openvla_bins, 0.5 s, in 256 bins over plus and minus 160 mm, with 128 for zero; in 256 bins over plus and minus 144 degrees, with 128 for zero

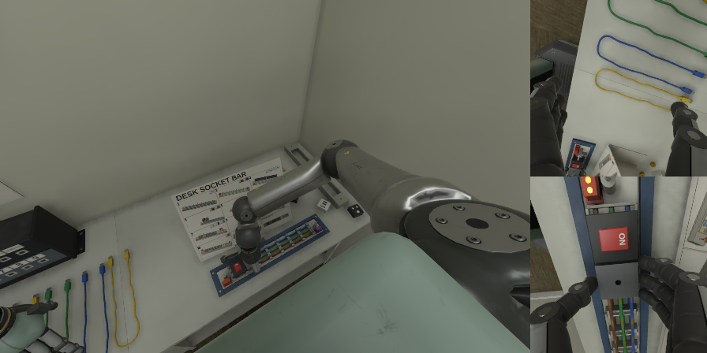R -56 311 767, -3 62 78, -49 -69 53, 48, tips 0 -34 144, 23 32 147, 0 32 146, -23 32 146. L -505 378 500, 1 64 77, -71 -53 46, 126, tips 0 76 145, 23 -74 147, 0 -74 147, -23 -74 147. Base. Head -30 50. Camera 838, 0 -64 -77

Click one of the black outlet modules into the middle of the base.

128 128 129 128 128 128 120 128 125 129 128 131 128 128 131 128 128 131 128 128 128 128 128 128 128 255 128 128 128 128 128 128 128 128 128 128 128 128 128 128 128 128 128
